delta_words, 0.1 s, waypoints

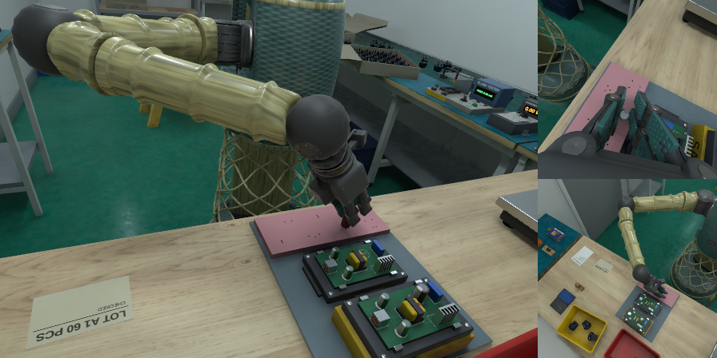R 198 370 479, 49 81 31, 54 0 -84, 17. Camera 441, 6 56 83, 99 -11 0

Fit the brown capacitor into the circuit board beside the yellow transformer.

R left 2 up 11 near 5 cw 16 close 17
